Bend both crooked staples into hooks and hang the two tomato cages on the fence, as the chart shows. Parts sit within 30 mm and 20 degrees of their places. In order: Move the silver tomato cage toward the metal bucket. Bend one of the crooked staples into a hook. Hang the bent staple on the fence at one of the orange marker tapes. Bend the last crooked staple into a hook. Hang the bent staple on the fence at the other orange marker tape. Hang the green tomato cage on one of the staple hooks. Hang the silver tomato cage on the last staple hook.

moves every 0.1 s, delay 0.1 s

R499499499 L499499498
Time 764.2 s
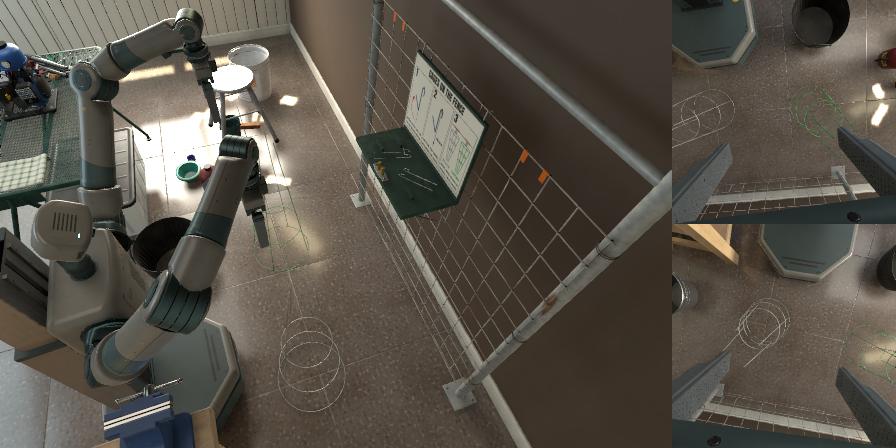C553 R445716406500600500460500592128e427667325 L396699513500600500460500592128e319666497

R499497498 L499497498
R499493498e501495501 L499493499e503494500
R500486498e501488501 L500486499e503487500
R500479499e502480501 L500478498e503479500
R499473499e501476502 L499472498e503475500
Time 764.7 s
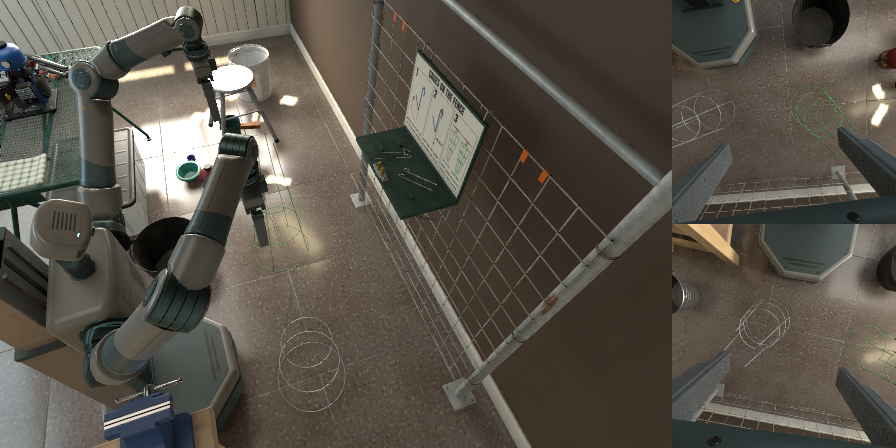C553 R445714406500600500460500592128e427665325 L396698513500600500460500592128e319664497

R499467499e500474503 L499466498e505472498
R499468498e500474503 L499467499e505473498
R499470498e501475502 L499470499e504474499
R500473498e501475502 L499473498e503474500
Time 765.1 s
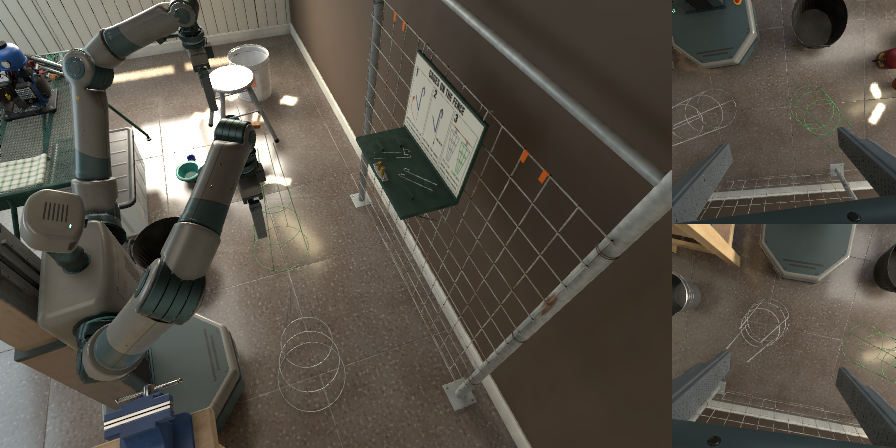C553 R445704406500600500460500592128e426656325 L396687513500600500460500592128e320655496

R500473499e501475502 L499473498e503474500
R500474499e501475501 L499474498e502474500
R499474499e502475501 L499473499e503474500
R499474498e502475501 L499473499e503474501
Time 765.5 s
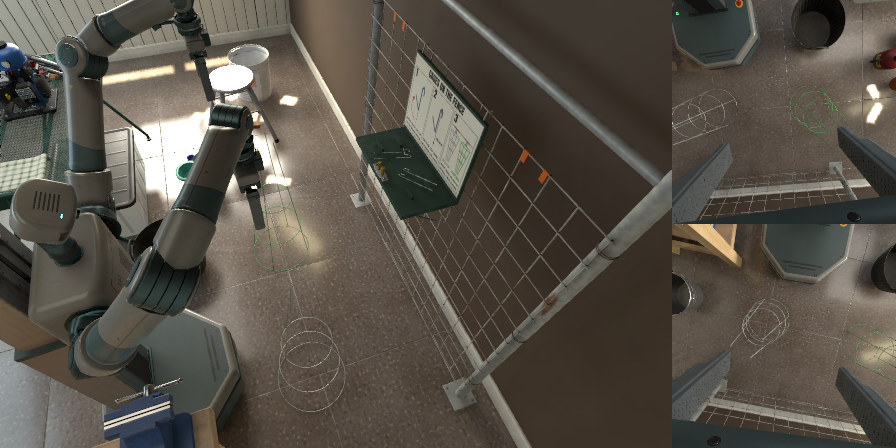C553 R445695406500600500460500592128e426648325 L396678513500600500460500592128e320646496

R499474498e502475501 L499473499e503474501
R499473498e501475501 L500473498e503474501
R499473498e501475501 L500473498e503474500
R499472499e501475502 L499472498e503474500
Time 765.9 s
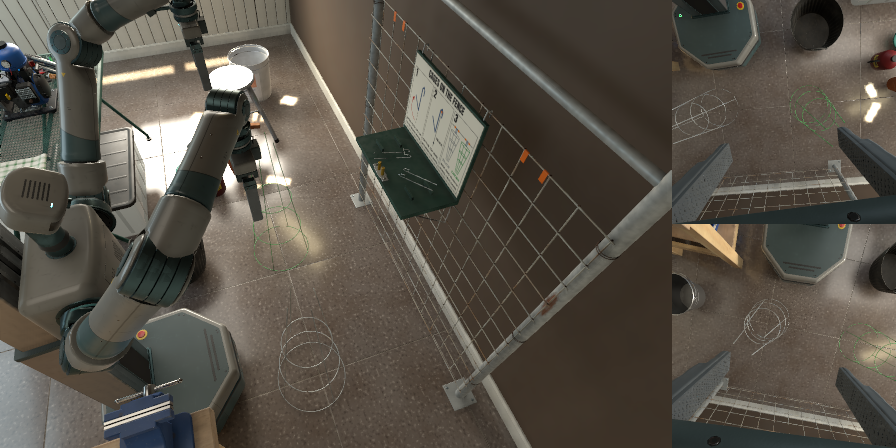C553 R445687406500600500460500592128e426639325 L396671513500600500460500592128e320637496

R499473499e501475502 L499472498e503474500
R499475499e502475501 L499474498e502475501
R499479498e503476500 L499479498e500476503
R500486498e503482499 L499486498e500482503
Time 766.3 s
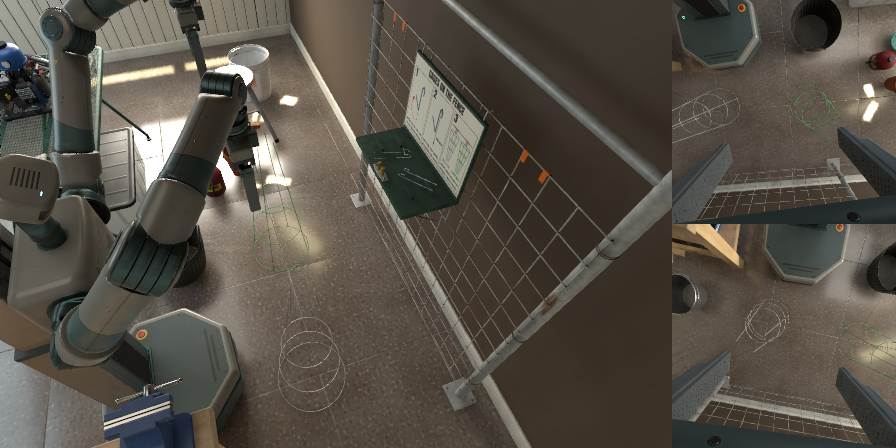C553 R445677406500600500460500592128e426630325 L396660513500600500460500592128e320628496

hold
hold
hold
R501508495500494500460
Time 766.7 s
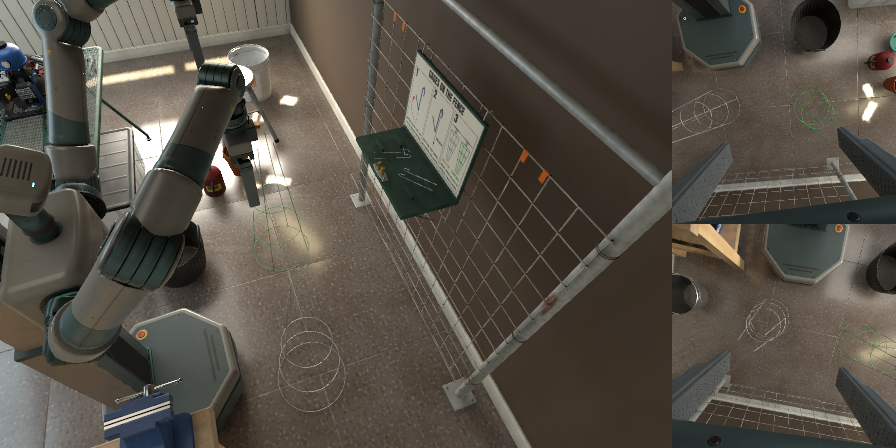C553 R445674406500600500460500592128e427625325 L396657513500600500460500592128e319624497

R503520492500486501460
R507537486499477502460
R511549483499469502467e531529483 L500498498
R512556481499465502500e533533481
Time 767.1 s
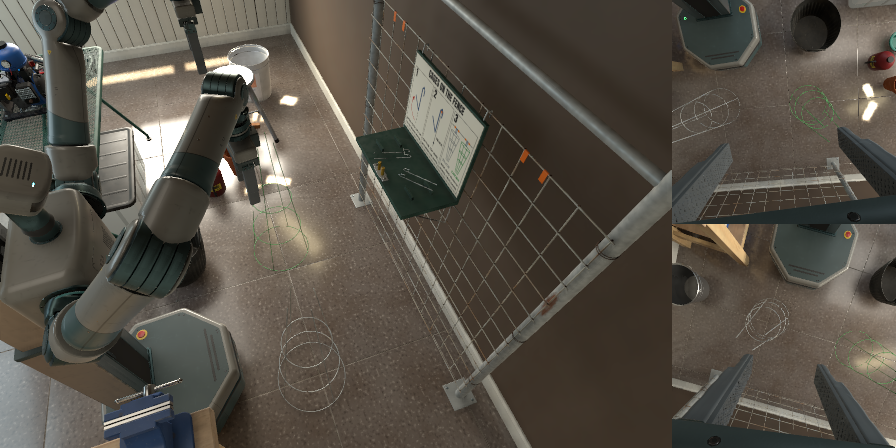C553 R446680404499600499448500586073e431628322 L395657513500600500460500592128e319624497

R512559480500463503500e533536481
R511559480500462503500e533539482
R512559480500462503500e531541484
R512559480500462503500e530543485
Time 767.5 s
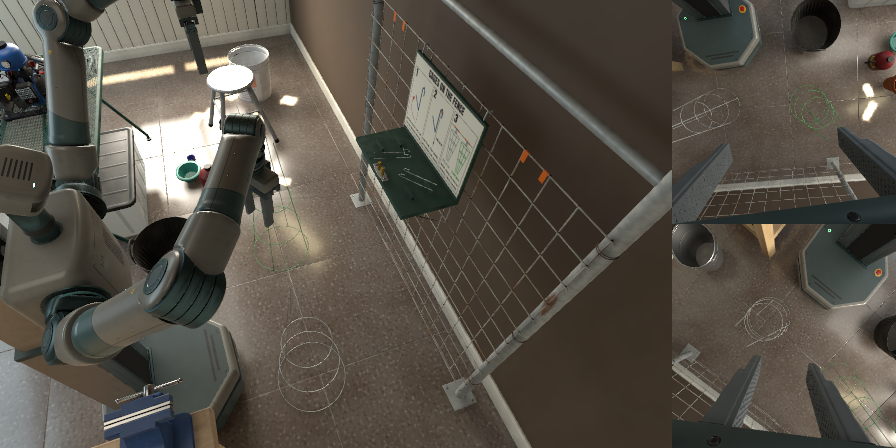C553 R451700398497600498418499557055e442640315 L396657513500600500460500592128e319624497

R512559480500463504500e528544486
R512559481500463504500e526544486
R512559481500463504500e523544487
R512560480501462504500e521545487
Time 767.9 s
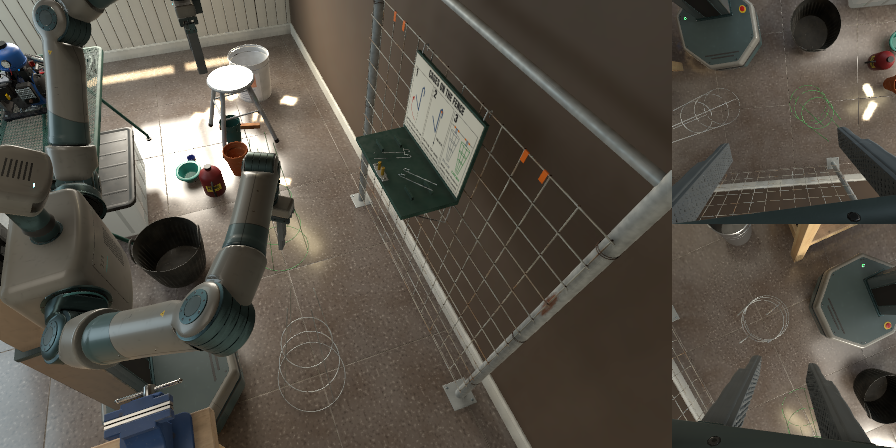C553 R456721392494600495401495515055e452654310 L396657513500600500460500592128e319624497

R512560480501462504500e519545487
R512559480502463504500e517545487
R512559481502463504500e515544488
R511559482502466504500e512541489
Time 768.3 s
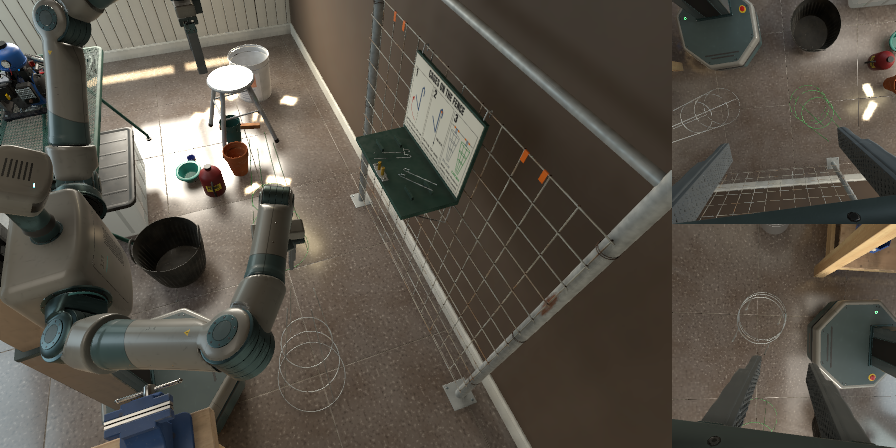C553 R460741385491599493405490471055e458669305 L396657513500600500460500592128e319624497

R509558483502470503500
R504556487501478502500
R499553490501487501500
R497544494
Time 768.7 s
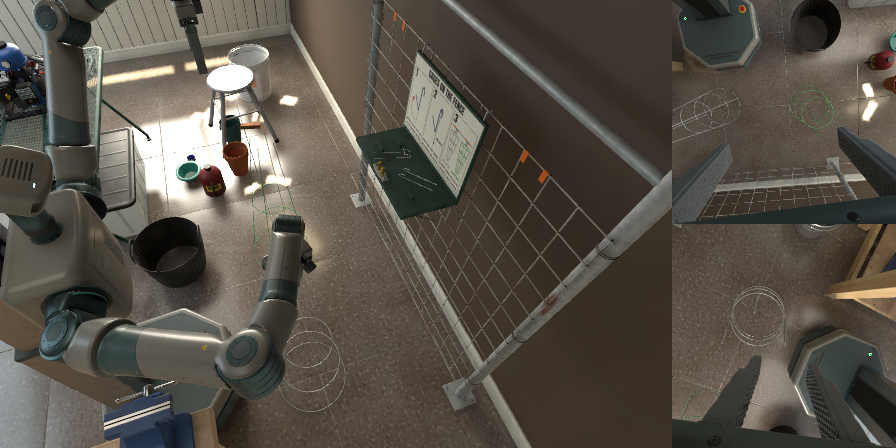C553 R464759380490599492420487441055e462683302 L396657513500600500460500592128e319624497

R496534496
R497519498
R498509498
hold
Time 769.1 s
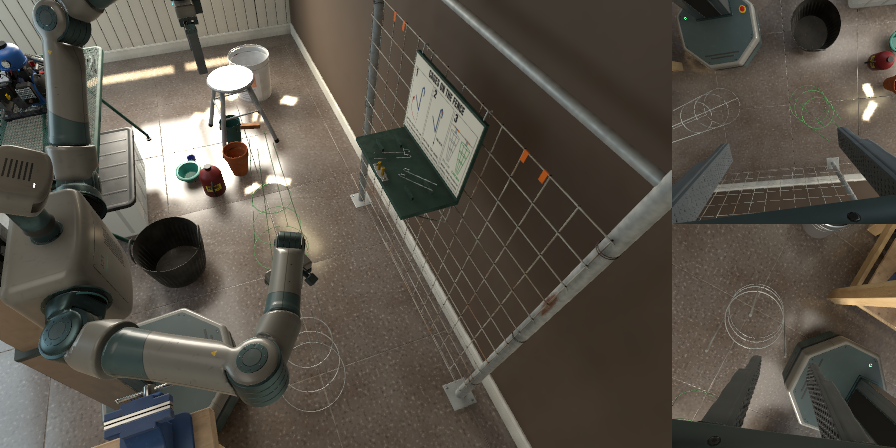C553 R463775378490599491425486435055e464691301 L396657513500600500460500592128e319624497

hold
hold
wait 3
R499498499
hold
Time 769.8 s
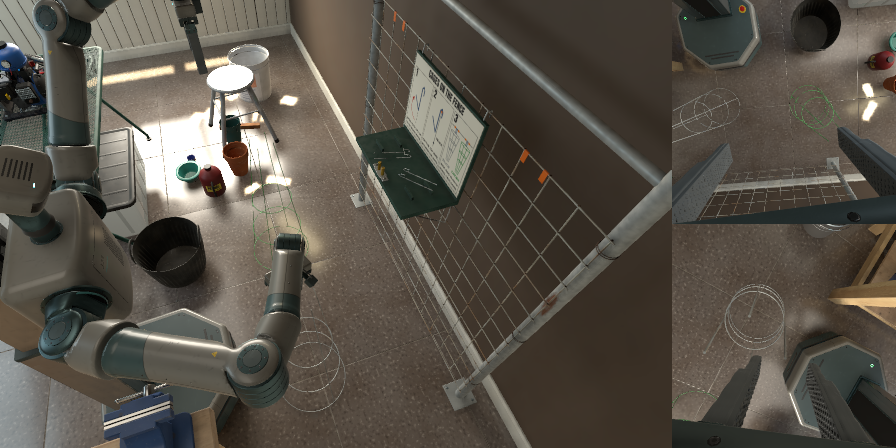C553 R463776378490599491425487435055e464691301 L396657513500600500460500592128e319624497

hold
hold
R498505498500499500500
R497513496500498500500e501505502
R495523494499497500500
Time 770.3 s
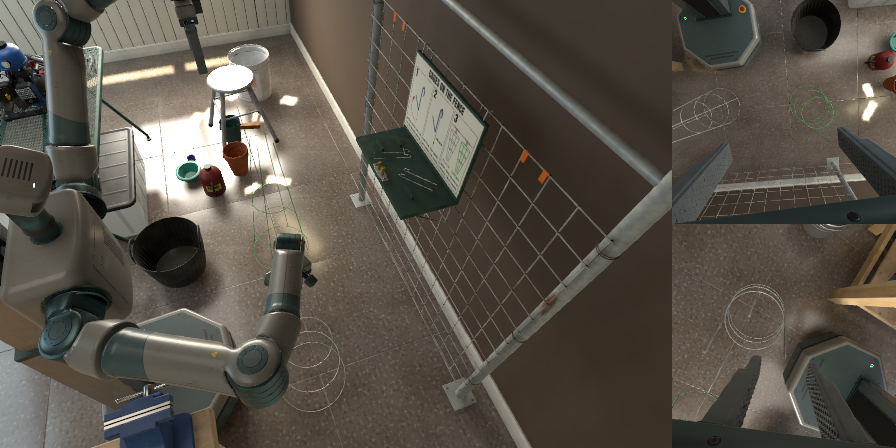C553 R463776378490599491425487435055e464691301 L396657513500600500460500592128e319624497

R495530493499496500500
R495535493
R495536494
R495536495
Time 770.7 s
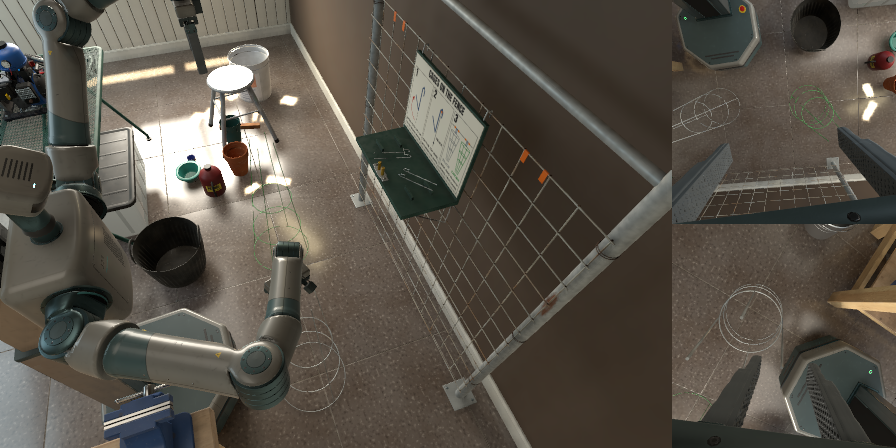C553 R461785376490599490428486432055e464696301 L396657513500600500460500592128e319624497

R496535496e502518501
R496530497
R497523497
R498513498
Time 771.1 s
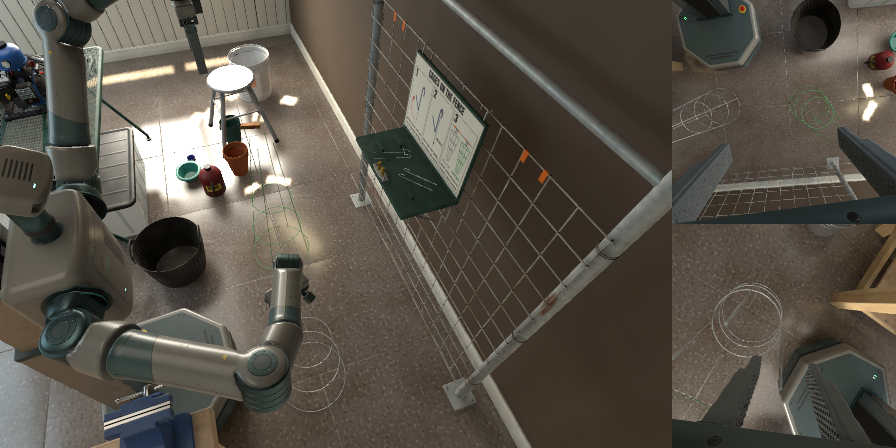C553 R460797375490599490428486432055e465702301 L396657513500600500460500592128e319624497

hold
hold
hold
R499499500500500500460
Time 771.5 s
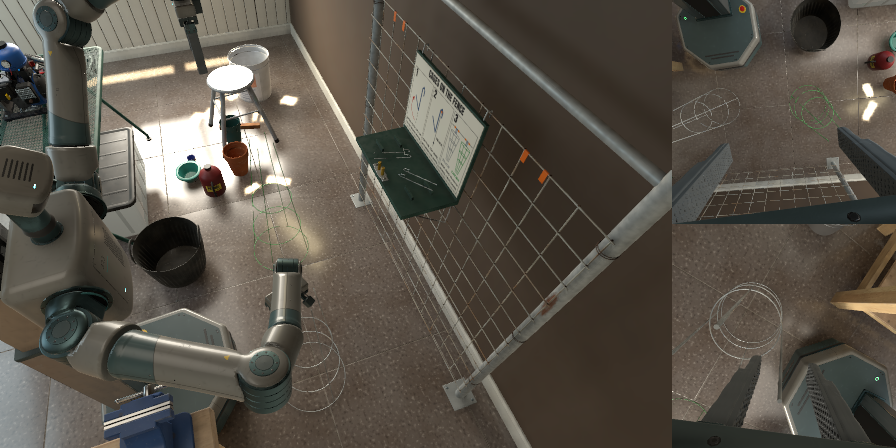C553 R460801374490599490428486432055e465704301 L396657513500600500460500592128e319624497

R499499500500500500460
R499499500500500500460
R499499499500500500481
hold
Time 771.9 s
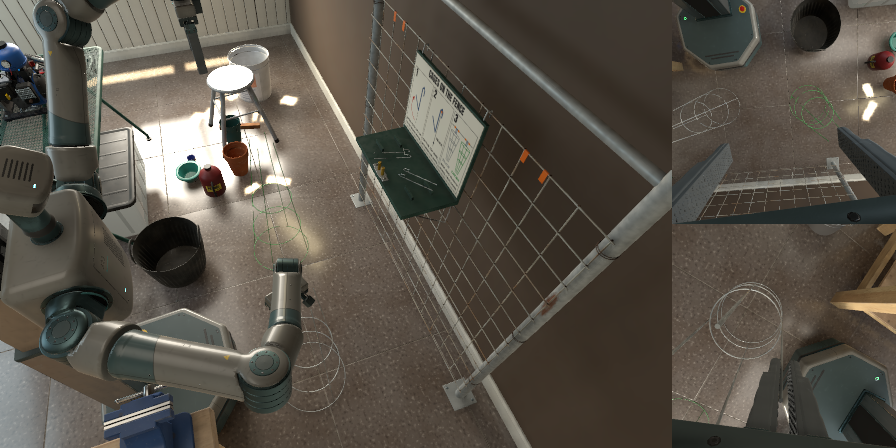C553 R460801374490599490428486432010e465704301 L396657513500600500460500592128e319624497

R499499499
R500496499500500500500
R500492500
R500484500
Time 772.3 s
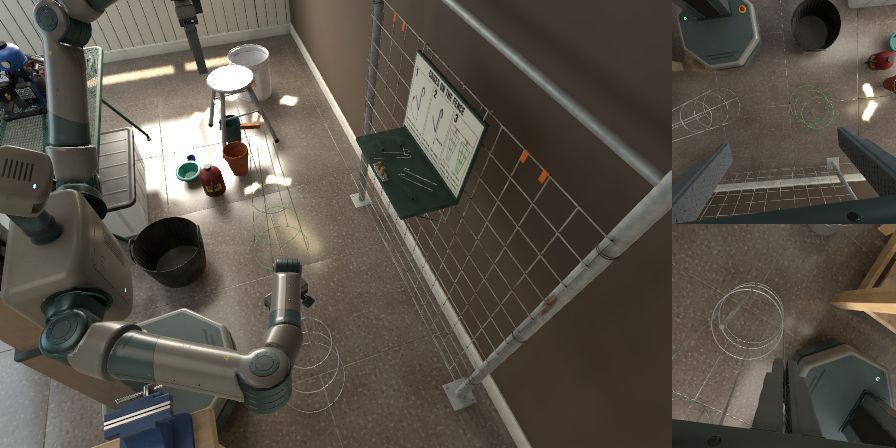C553 R460801374490599490428486432004e465704301 L396657513500600500460500592128e319624497

R500476500
R500474501
R500476500
R499481500
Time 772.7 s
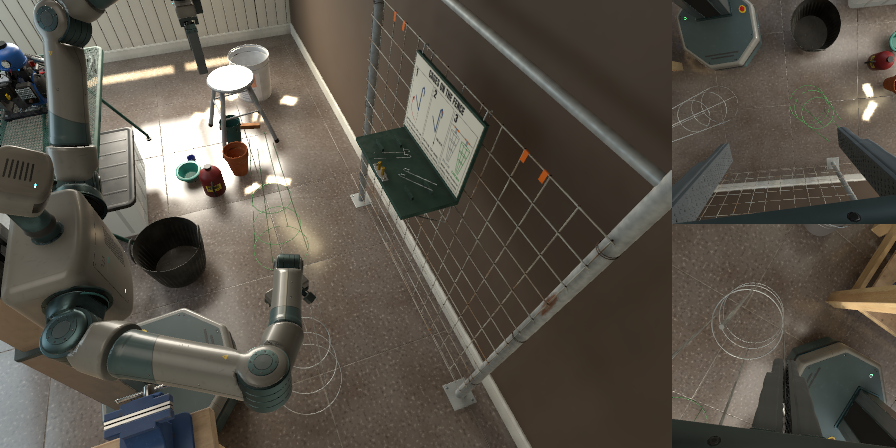C553 R460795374489599489428484432004e465701301 L396657513500600500460500592128e319624497

hold
hold
hold
R500497500501500498500
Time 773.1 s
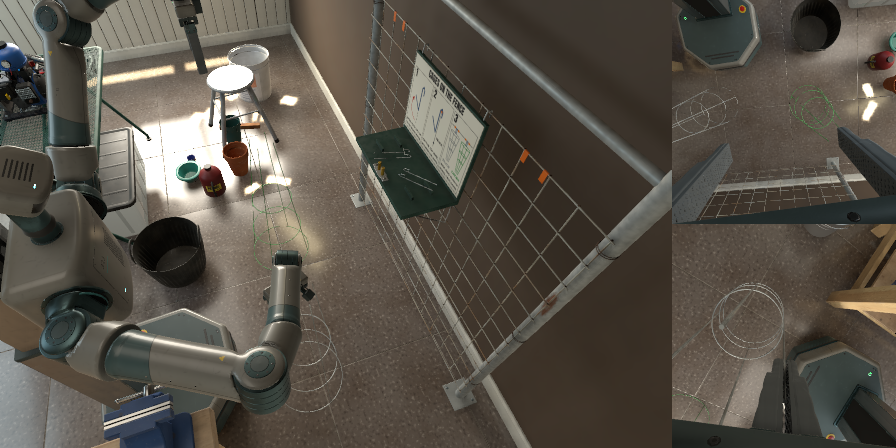C553 R460791374489599490428485432004e465699300 L396657513500600500460500592128e319624497

hold
R500497499
R503498495501502500500
R507498490501504499500
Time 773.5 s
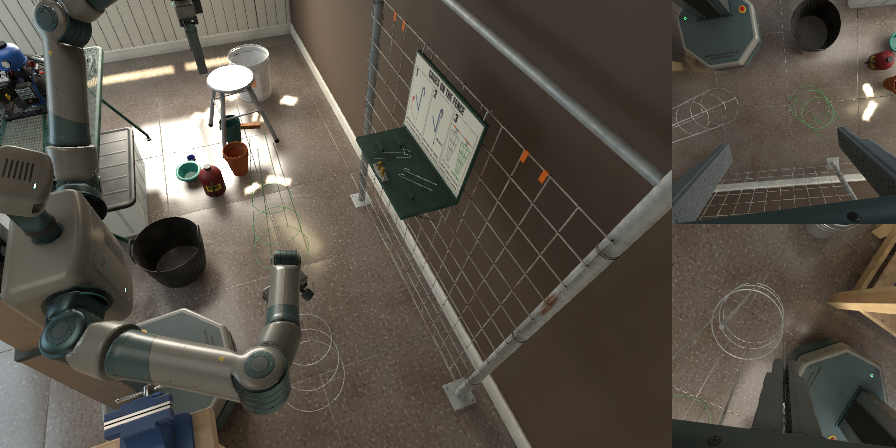C553 R460791374490599490428486432004e465699300 L396657513500600500460500592128e319624497

R515498480501508499500e495499481
R523497470501512498500e492498473
R534497459500517498500e489500464
R542498451500521498500e487501462
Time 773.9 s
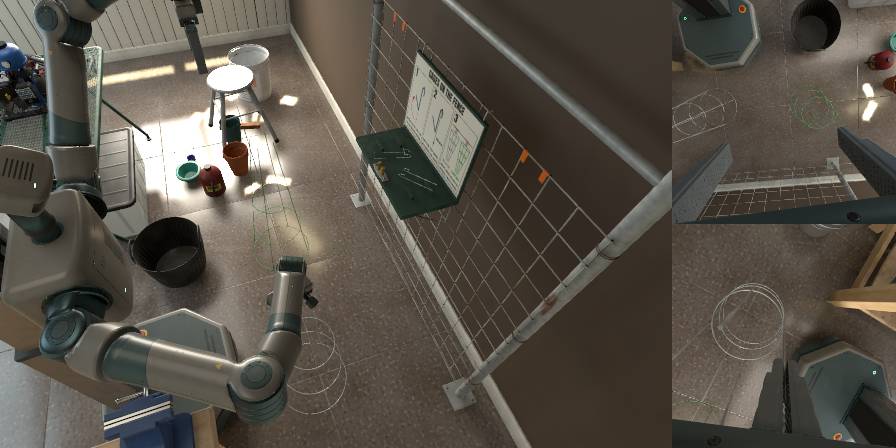C553 R464791369489599492423486438004e463699294 L396657513500600500460500592128e319624497

R550498446500523498500e486504462
R555498445500525498500e487505467
R558498447500525497500e489505474
R560497450500525497500e492504482
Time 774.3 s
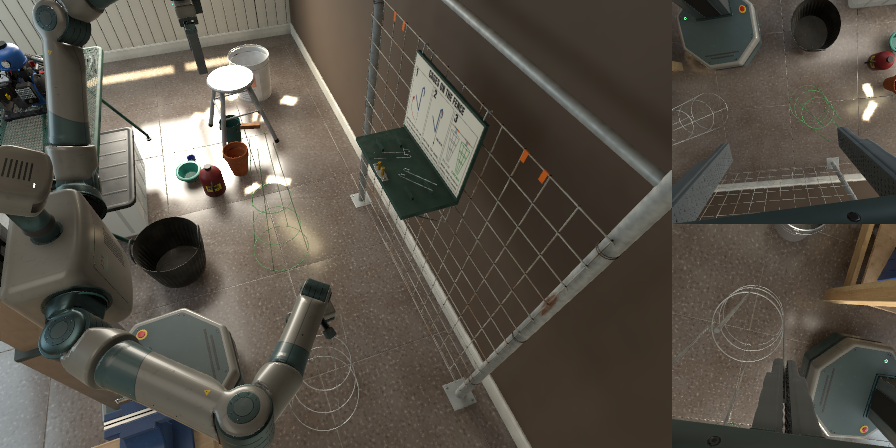C553 R480791352486599495410485460004e459700280 L396657513500600500460500592128e319624497

R561497453500525497500e497503492
R560497458500524497500
R554497464499521497500
R546498472499517497500
